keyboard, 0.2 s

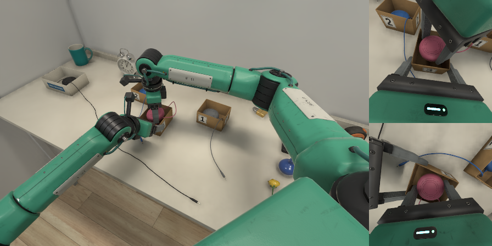R -112 512 548, -3 100 -1, -18 0 98, 69. L -128 527 507, 31 64 70, 91 0 -41, 88. Camera 1351, 0 72 70, 100 0 0

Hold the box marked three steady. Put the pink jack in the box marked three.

R> f21 x11 L> x5
